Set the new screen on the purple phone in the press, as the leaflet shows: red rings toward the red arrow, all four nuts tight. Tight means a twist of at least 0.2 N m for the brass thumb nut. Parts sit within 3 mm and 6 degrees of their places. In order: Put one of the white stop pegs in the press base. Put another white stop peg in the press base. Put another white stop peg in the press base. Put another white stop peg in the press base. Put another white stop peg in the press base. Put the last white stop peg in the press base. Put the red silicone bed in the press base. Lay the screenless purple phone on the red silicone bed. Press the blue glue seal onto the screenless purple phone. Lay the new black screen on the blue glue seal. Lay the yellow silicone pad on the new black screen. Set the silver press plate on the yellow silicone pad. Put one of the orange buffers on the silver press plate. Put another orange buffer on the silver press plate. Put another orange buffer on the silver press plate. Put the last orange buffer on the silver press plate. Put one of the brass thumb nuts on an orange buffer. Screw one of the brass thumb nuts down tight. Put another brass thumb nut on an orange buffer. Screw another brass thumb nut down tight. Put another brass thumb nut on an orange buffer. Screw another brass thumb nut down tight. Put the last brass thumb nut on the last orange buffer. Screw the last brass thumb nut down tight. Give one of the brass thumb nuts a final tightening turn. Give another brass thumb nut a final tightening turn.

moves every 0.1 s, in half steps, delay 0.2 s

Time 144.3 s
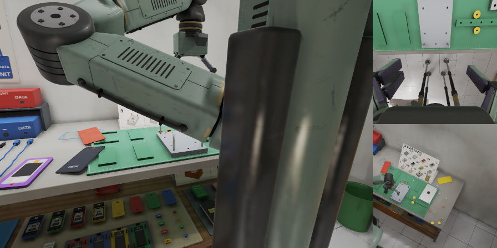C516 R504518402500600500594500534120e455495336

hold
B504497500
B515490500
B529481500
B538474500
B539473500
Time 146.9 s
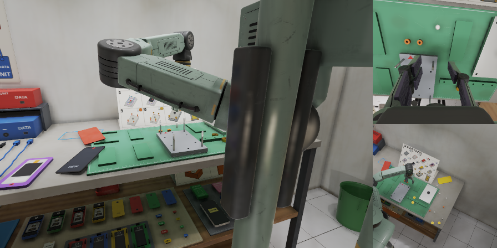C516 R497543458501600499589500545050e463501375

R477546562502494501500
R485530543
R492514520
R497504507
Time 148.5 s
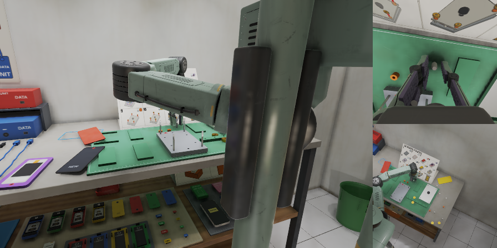C516 R491563473500600500586500550026e466512387

R500500500500502500480
hold
hold
hold
hold
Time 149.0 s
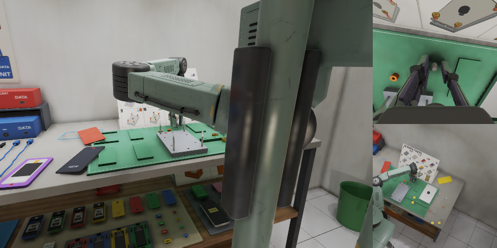C516 R491564473500600500587500550023e466512387

hold
hold
hold
hold
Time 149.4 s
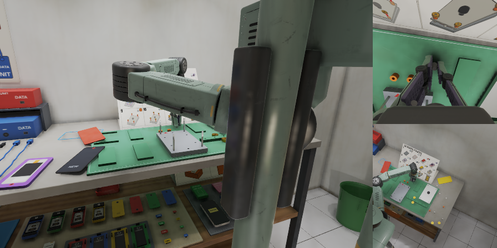C516 R491564473500600500587500550010e466512387

hold
R498500499500500500517
hold
hold
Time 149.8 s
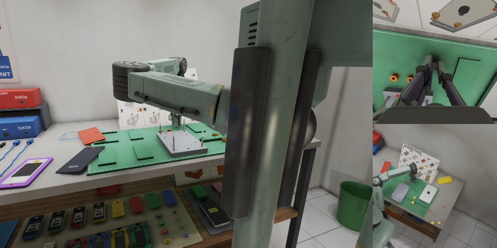C516 R491564473500600500587500550009e466512387

hold
hold
hold
hold
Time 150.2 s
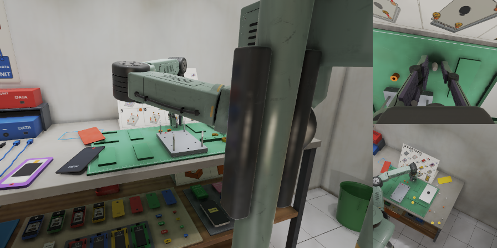C516 R491564473500600500587500550026e466512387

hold
R500482500
R502464501
R502456501
R502464501
R500478500
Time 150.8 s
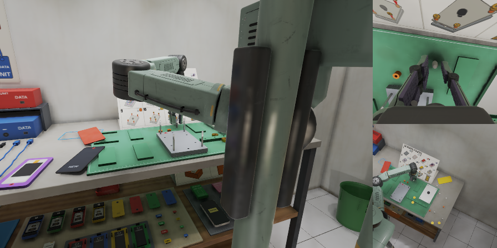C516 R491560473500600500587500550026e466510387

hold
hold
hold
R500512500
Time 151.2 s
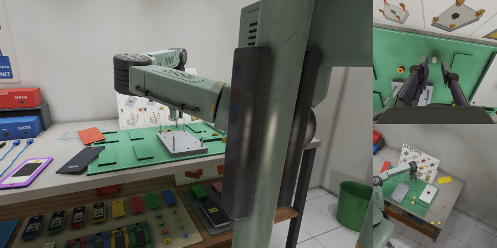C516 R491555473500600500587500550027e467507387

R500524500500498500500
R498532499
R498532499
R498528499
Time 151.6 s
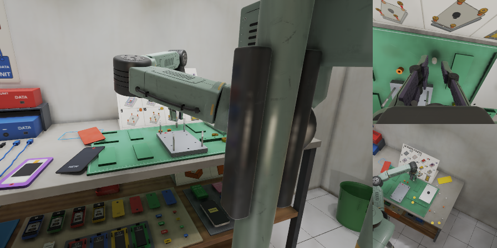C516 R491557473500600500587500550027e467509387

R500522500
R500514500
hold
R500500500
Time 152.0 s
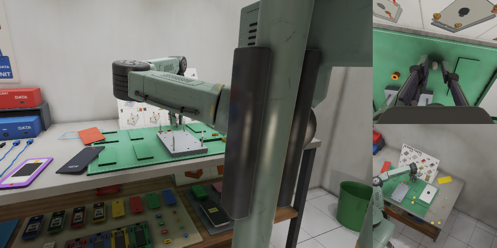C516 R491563473500600500586500550026e466511387

R500498500500500500480
hold
R500500500
hold
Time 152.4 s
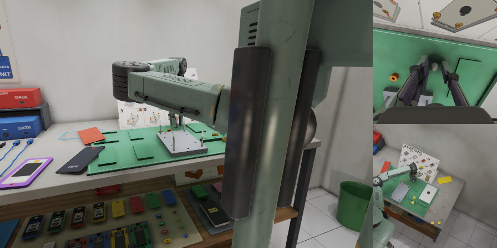C516 R491564473500600500586500550025e466512387

hold
hold
hold
hold
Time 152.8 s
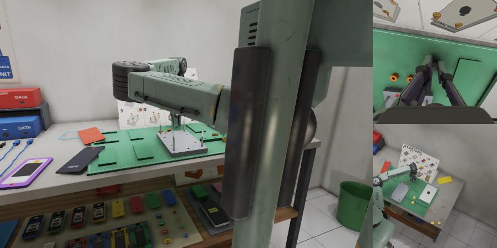C516 R491564473500600500586500550010e466512387

R500486494500502500492
R498470484
R495462459500506500500
R494464433500510500500
R493468415500512500500
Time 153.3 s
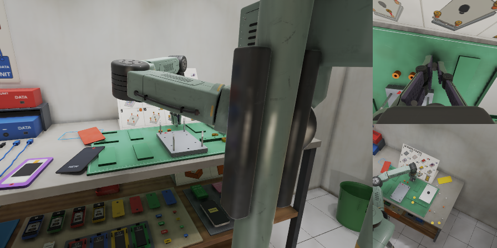C516 R491561472500600500587500550009e466510386

R493470411498514499500
R492472413498514499500
R495478422498512499500
R496496447498508499500
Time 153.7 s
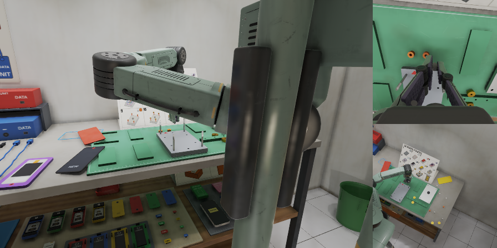C516 R489554456500600501591500542009e460507371

R497516475
R500518494
hold
R500500500
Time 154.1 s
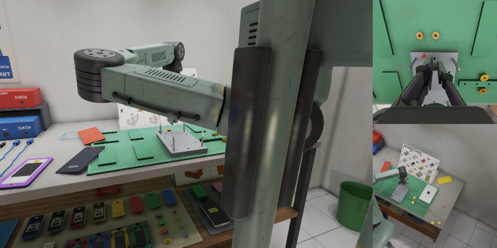C516 R488552444500600501593500537009e457508361

hold
hold
hold
R500518500
R501534498
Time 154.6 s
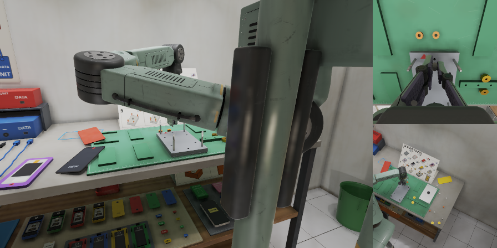C516 R488554444500600500593500537009e457508361

R499536497
R500526500
R500518500
R500516500
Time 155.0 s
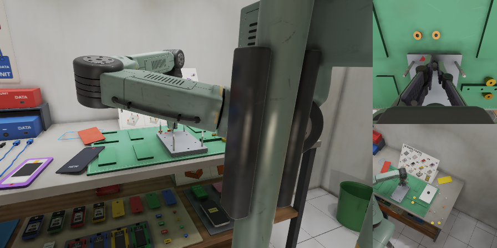C516 R488559444500600500593500537009e457511360

R500512500
R500504500
hold
hold
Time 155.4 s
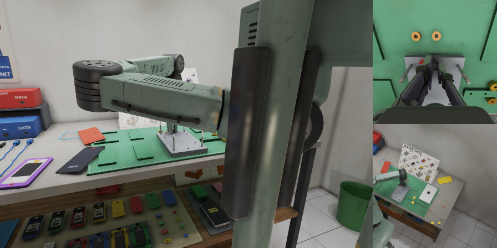C516 R488562444500600500593500537009e456512360

R500502500500500500515
hold
hold
hold
hold
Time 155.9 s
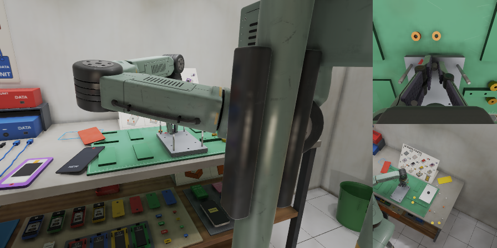C516 R488562444500600500593500537015e456512360

hold
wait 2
R500480500
R501456503500500500503
R509426510
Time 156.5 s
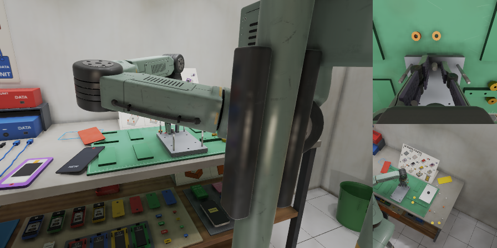C516 R488562444500600500593500537024e456512360

R519414523
R538432550
R557460572
R569486586
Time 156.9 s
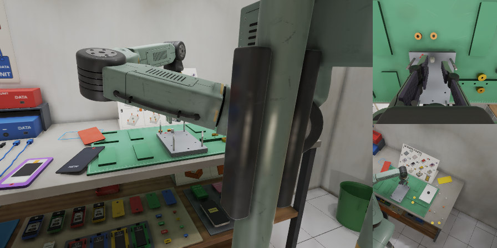C516 R490549446500600500593500537027e458505363

R570500588
R570506588
R571508591
R571508591
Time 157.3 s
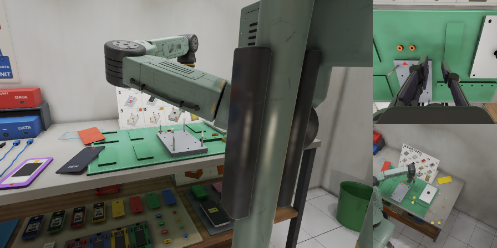C516 R503544463500600500593500537027e466501382

R574508590
R572508589
R570508588
R569512590
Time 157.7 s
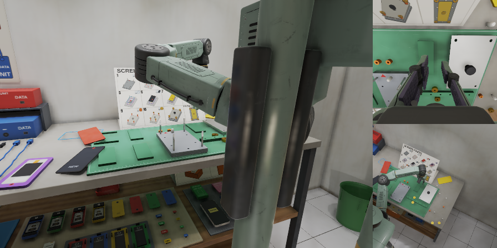C516 R518545481500600499593500537027e479501402

R570518588
R566534583
R557548572
R542548556
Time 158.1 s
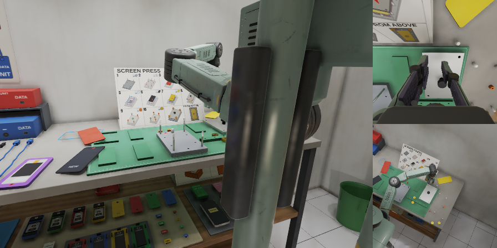C516 R533547500500600499593500537027e499503418

R528538537
R511522520
hold
hold
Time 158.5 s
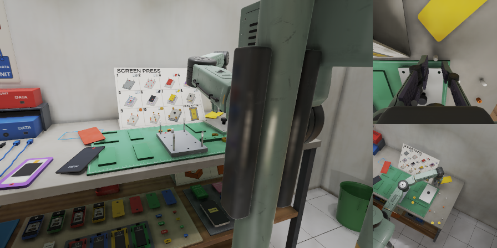C516 R543556511500600499593500537027e514508427

hold
R497510497500502500500
R496522494
R496530494
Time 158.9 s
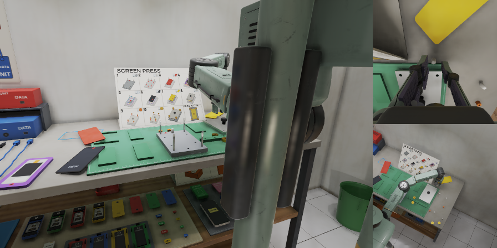C516 R543557512500600500593500537027e515508427

R499530497
R500528500
R500524500
R498514499
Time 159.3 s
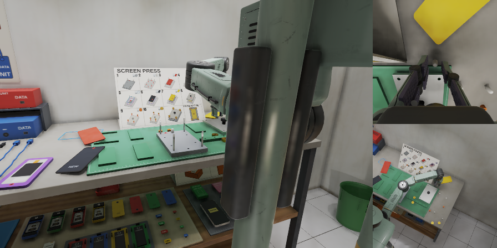C516 R543562511500600500593500536027e512511427

hold
hold
R500500500500500500480
hold
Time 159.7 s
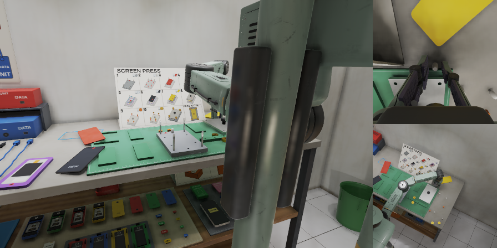C516 R542565511500600500593500536027e512512427

hold
hold
hold
hold
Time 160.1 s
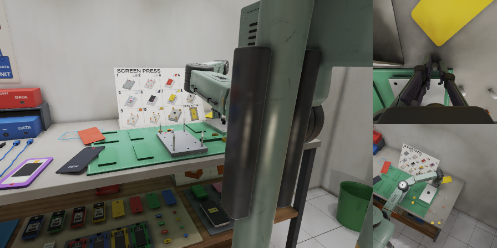C516 R542565511500600500593500536011e512512427

hold
hold
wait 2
R500480500
R498458495
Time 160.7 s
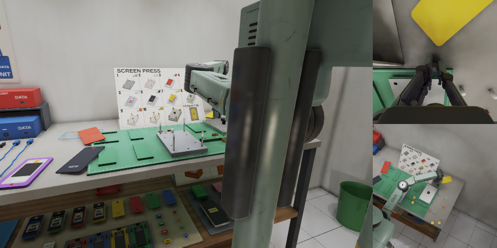C516 R542565511500600500593500536010e512512427

R486438475
R473436450
R460446428
R453466412
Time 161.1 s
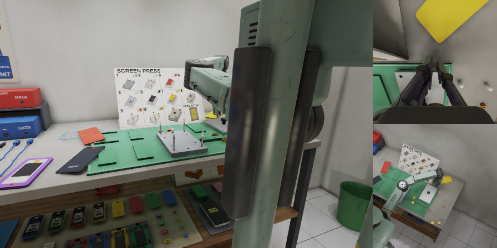C516 R541558509500600500593500536010e510508425

R449482406
R448486404
R447488406
R448488404
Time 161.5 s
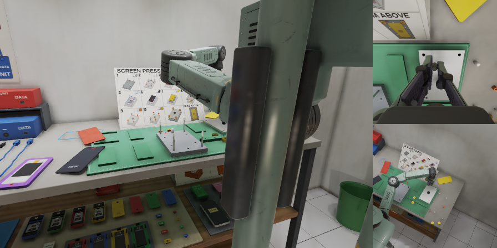C516 R532550493499600501593500536010e491503413

R448488404
R450488405
R449488406
R447488406
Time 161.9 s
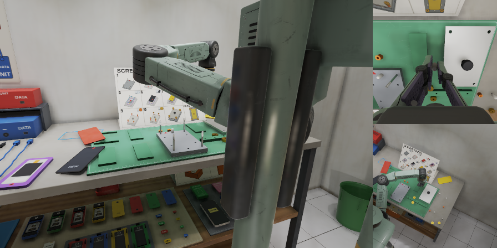C516 R521547473500600501593500536010e475501396

R447488406
R449494406
R454516415
R462538429
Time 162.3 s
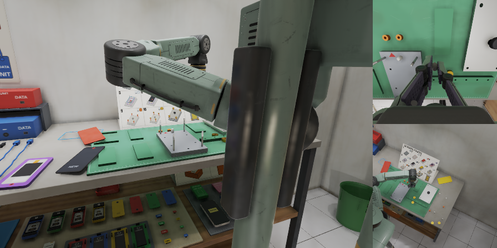C516 R510544453500600501593500536010e464501377

R476546458
R490542483
R500526496
hold
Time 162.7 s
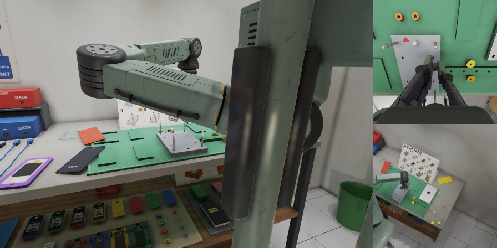C516 R503550439500600501593500536010e458506362

R500500500
hold
hold
hold
R500516500
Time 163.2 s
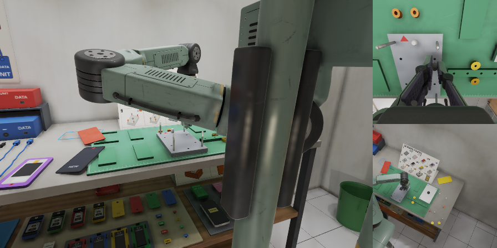C516 R502553438500600500593500536010e457507361

R500534500
R500536500
R500526500
R500520500
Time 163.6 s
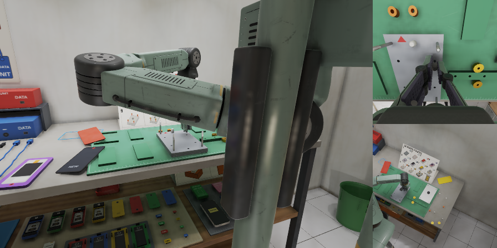C516 R502558438500600500593500536010e457509361

R500516500
R500510500
hold
hold
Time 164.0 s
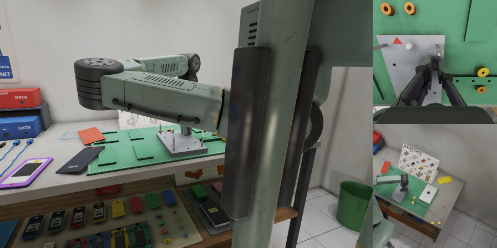C516 R502562438500600500593500536010e457511361

R500490500
R500480500
R500470500
R500470500
R500472500
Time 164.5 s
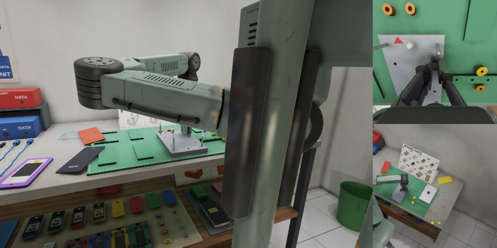C516 R502560438500600500593500536010e457510361

R500478500
R500486500
hold
hold
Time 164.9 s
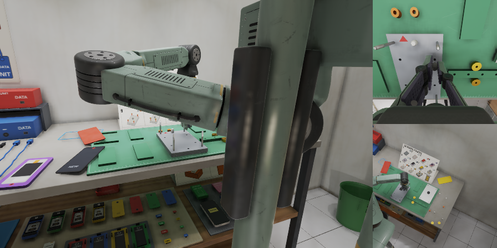C516 R502554438500600500593500536010e457508361

hold
R500518500
R500534500
R500536500
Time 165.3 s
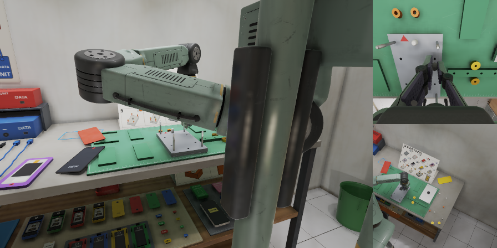C516 R502554438500600500593500536010e457507361

R500528500
R500520500
R500518500
hold
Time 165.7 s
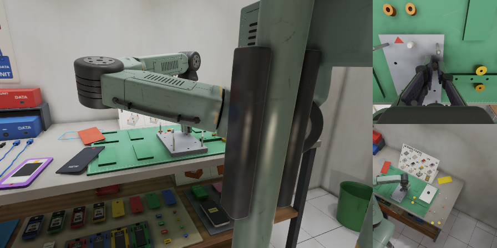C516 R502560438500600500593500536010e457511361

hold
R500504500500500500514
hold
hold
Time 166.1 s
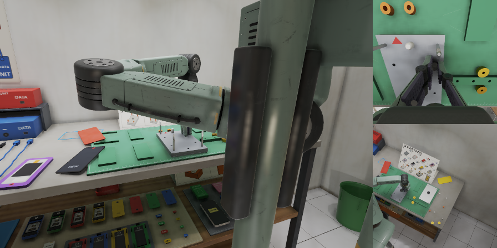C516 R502562438500600500593500536009e457511361

hold
hold
hold
hold
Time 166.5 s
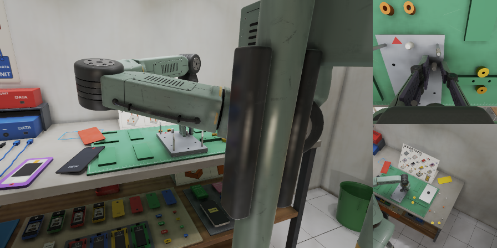C516 R502562438500600500593500536023e457512361

hold
R500482500
R501456503500500500503
R512426513
R526414526
R548434547
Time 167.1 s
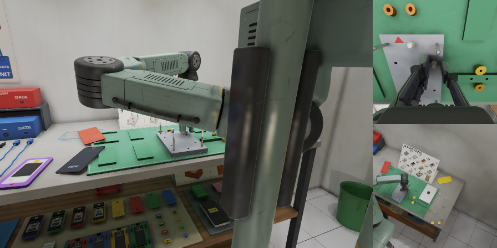C516 R502558439500600500593500536024e457509361

R563464564
R573492577
R578506581
R579514581
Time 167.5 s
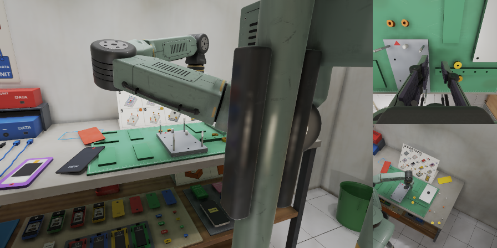C516 R511544447500600500593500536026e462501374

R578514579
R576514578
R579514581
R578514581
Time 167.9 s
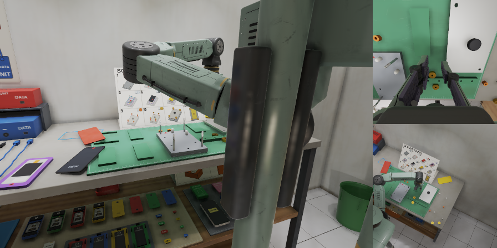C516 R528546464500600499593501536026e473500394

R579514581
R578518581
R578522581
R576528580
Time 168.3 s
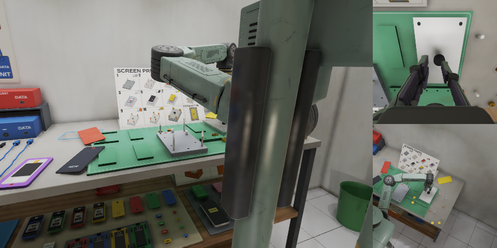C516 R544549481500600499593501536026e489501411

R570532573
R555526557
R536520538
R518512520
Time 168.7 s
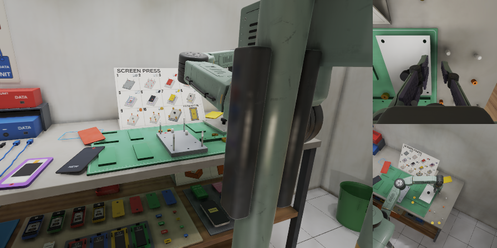C516 R560554497500600499593501536026e509505424

R505506509
hold
hold
R499510497
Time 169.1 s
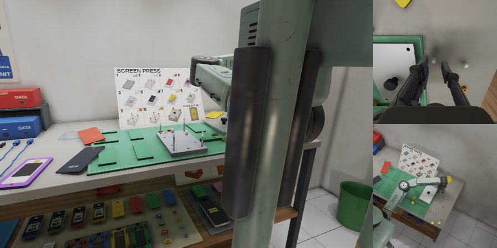C516 R565557502500600499593501536026e516506427

R497520497
R495530496500498500500
R496530499
R498528499
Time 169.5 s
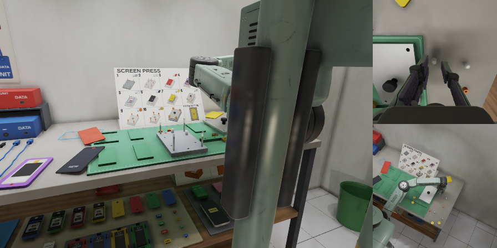C516 R565559502500600500593500536026e515507427

R500524500
R500514500
hold
hold
